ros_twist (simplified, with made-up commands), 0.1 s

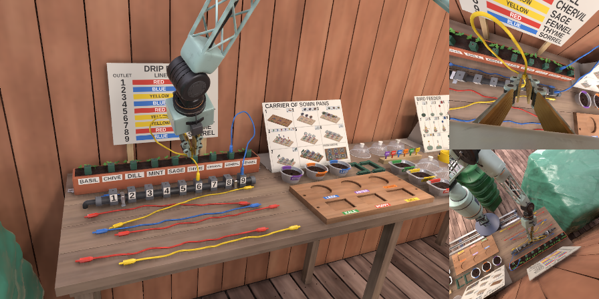R 494 -807 178, -19 -55 -81, -97 -1 24, 11. Base. Camera 774 166 602, -35 -85 -38, -93 36 6

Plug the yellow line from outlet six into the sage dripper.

twist: {linear: {x: 0.074, y: -0.171, z: -0.064}, angular: {x: -0.13, y: -0.52, z: -0.05}}
gripper: {position: 0.000}
cmd_vel: {linear: {x: 0.000, y: 0.000}, angular: {z: 0.00}}
